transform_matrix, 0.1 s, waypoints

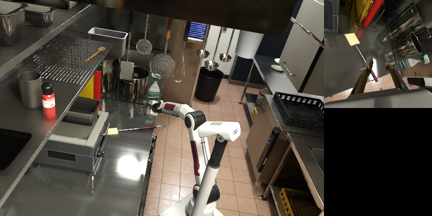R 775 -118 240, 80 -4 -60, 49 -52 69, 37. Camera -481 951 1342, 59 -60 -54, -63 -76 14
matrix: 0.343 0.494 0.799 0.775 0.851 -0.523 -0.042 -0.118 0.397 0.695 -0.600 0.240; gripper: 0.037

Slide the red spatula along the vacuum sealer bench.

matrix: 0.366 0.648 0.667 0.779 0.893 -0.448 -0.055 -0.186 0.263 0.616 -0.743 0.170
